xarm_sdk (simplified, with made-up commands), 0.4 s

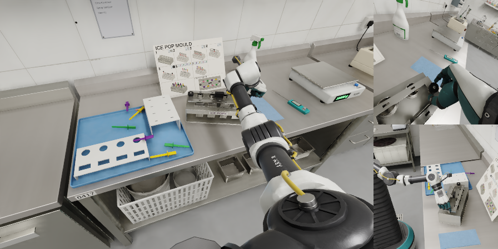R 494 -706 1038, 25 -4 -97, -14 -99 0, 22, tips 15 21 124, 15 73 126, 6 44 74, -10 40 66, -21 39 59. Base. Head -34 45. Camera 59 -52 1562, 59 -40 -70, -56 -83 0
arm.set_servo_cartesian([493.9, -705.8, 1037.9, 180.0, -14.9, -8.3])
arm.set_gripper_position(197)
arm.move_thumb(14.6, 21.0, 124.0)
arm.move_index(15.2, 73.0, 125.5)
arm.move_middle(5.9, 43.6, 73.7)
arm.move_ring(-9.8, 40.4, 65.6)
arm.move_little(-21.4, 39.3, 59.2)
base.move(0.0, 0.0, 0.0)
head.move(-34.1, 44.6)

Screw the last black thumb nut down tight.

arm.set_servo_cartesian([494.8, -706.4, 1038.1, 180.1, -14.7, 6.9])
arm.set_gripper_position(195)
arm.move_thumb(14.8, 21.0, 124.0)
arm.move_index(15.3, 73.0, 125.6)
arm.move_middle(5.8, 43.7, 73.7)
arm.move_ring(-9.9, 40.9, 65.1)
arm.move_little(-20.7, 39.6, 59.4)
base.move(-0.1, 0.0, 0.0)
